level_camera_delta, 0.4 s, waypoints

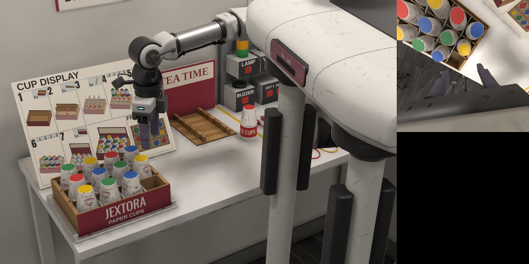R -130 683 1268, -1 100 1, 23 -1 97, 64. Base. Camera 869, -1 47 88, 100 1 0

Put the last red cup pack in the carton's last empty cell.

R607504630500501500500 B500500500
